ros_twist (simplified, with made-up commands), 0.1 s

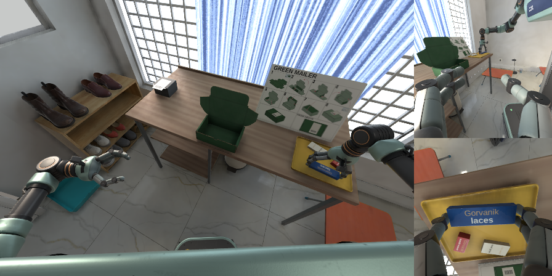R 414 -524 830, 3 0 -100, 57 82 2, 112, tips 0 -66 146, 12 62 147, -12 62 147. L 396 296 931, 2 -100 -4, -99 -1 -14, 66, tips 0 42 146, 12 -41 146, -12 -41 147. Base. Head -2 52. Camera 127 -3 1435, 61 -2 -79, -3 -100 0

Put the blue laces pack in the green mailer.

right_twist: {linear: {x: 0.124, y: 0.186, z: 0.100}, angular: {x: -0.14, y: -0.39, z: -0.04}}
right_gripper: {position: 0.097}
right_thumb: {thumb_x: 0.000, thumb_y: 0.000, thumb_z: 0.000}
right_index: {index_x: 0.000, index_y: 0.000, index_z: 0.000}
right_middle: {middle_x: 0.000, middle_y: 0.000, middle_z: 0.000}
left_twist: {linear: {x: 0.000, y: 0.000, z: 0.000}, angular: {x: 0.00, y: 0.00, z: 0.00}}
left_gripper: {position: 0.066}
left_thumb: {thumb_x: 0.000, thumb_y: 0.000, thumb_z: 0.000}
left_index: {index_x: 0.000, index_y: 0.000, index_z: 0.000}
left_middle: {middle_x: 0.000, middle_y: 0.000, middle_z: 0.000}
cmd_vel: {linear: {x: 0.000, y: 0.000}, angular: {z: 0.00}}
head: {pan: 0.00, tilt: 0.00}
